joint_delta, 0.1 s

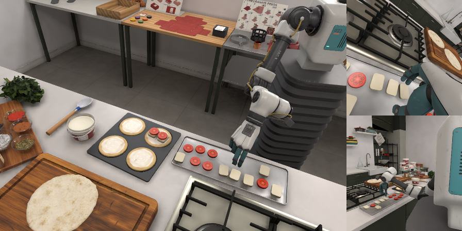R joints 20 19 95 0 -83 31, 523 -395 83, 0 0 -100, 85 -53 0, 53, tips 15 12 124, 23 81 126, 7 81 126, -10 40 66, -21 39 59. Torso joints 449. Base. Camera 1131 -634 758, -77 -3 -64, -10 99 6

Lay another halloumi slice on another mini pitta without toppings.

R511474492474497496501t500500500i500500500m500501500r500500500l500500500 B500500500
